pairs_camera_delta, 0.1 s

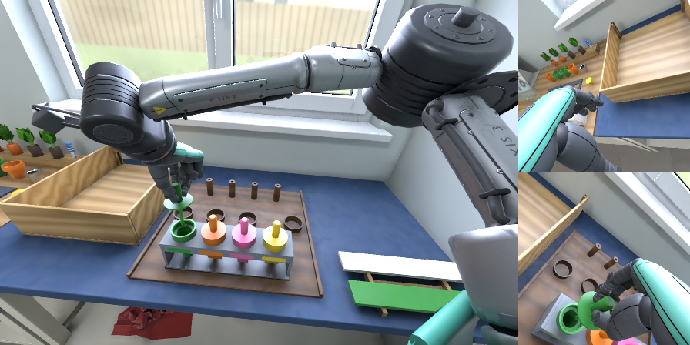R -164 42 386, -6 85 53, 7 -52 85, 7, tips 15 35 124, 24 58 125, 5 57 125, -10 42 56, -22 42 51. L -485 50 234, -6 85 52, 42 50 -76, 96, tips 15 12 123, 21 -106 124, 4 -106 125, -13 -107 122, -28 -104 102. Base. Head -25 24. Camera 453, 6 -85 -52

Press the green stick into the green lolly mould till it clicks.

R: position x=-2 y=+11 z=+4 rotation rx=+1.5 ry=-0.2 rz=+0.5 grip=-7 thumb thumb_x=+2 thumb_y=+17 thumb_z=-6 index index_x=-2 index_y=-10 index_z=-3 middle middle_x=+0 middle_y=-7 middle_z=-3 ring ring_x=+0 ring_y=+0 ring_z=+0 little little_x=+0 little_y=+0 little_z=+0 | L: position x=+0 y=+0 z=+0 | base forward=+0 left=+0 turn_left=+0.0 | head pan=+0.1 tilt=+0.1
